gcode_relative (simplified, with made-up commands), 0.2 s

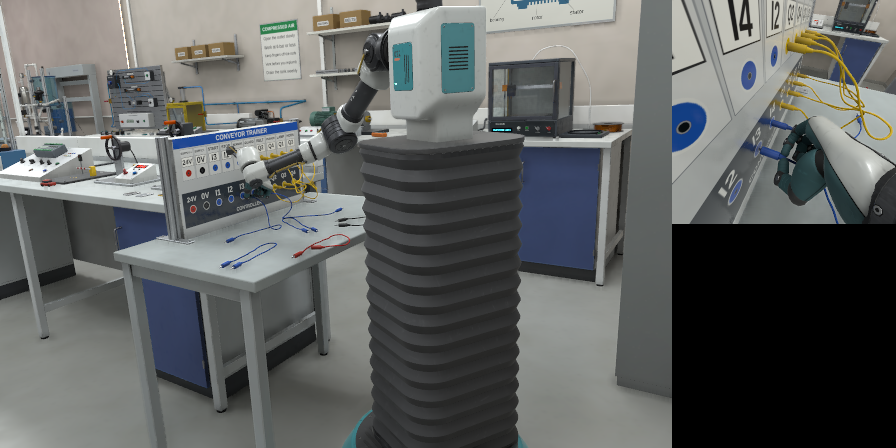R 258 -746 863, 24 -44 -87, -87 -49 0, 0, tips 18 37 106, 20 54 107, 7 43 73, -10 40 65, -21 39 59. Base. Camera 807 1181 1256, -40 -88 -25, -90 43 -6

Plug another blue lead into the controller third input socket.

G91 G1 X-0.4 Y0.0 Z0.1
M100 (thumb) 1.0 5.7 -3.1
M100 (index) 1.1 -4.7 -3.2
M100 (middle) 0.0 0.0 -1.1
M100 (ring) 0.0 0.0 -1.1
M100 (little) 1.0 0.0 -0.1
